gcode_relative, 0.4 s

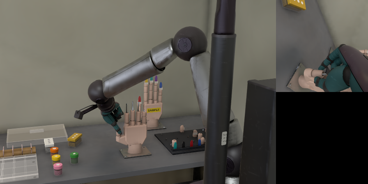R 516 174 105, -7 -50 -86, 99 -12 0, 6, tips 15 32 124, 16 60 125, 6 45 63, -10 43 56, -22 41 51. Camera -708 657 616, 88 -40 -27, -42 -91 1

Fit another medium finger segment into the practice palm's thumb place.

G91 G1 X0.0 Y0.0 Z0.0 A0.0 B0.0 C0.0 S16.6
M100 (thumb) -0.3 -9.3 0.7
M100 (index) -0.1 11.0 0.7
M100 (middle) 0.0 0.4 3.0
M100 (ring) 0.1 -2.8 3.3
M100 (little) 0.1 -2.0 2.4
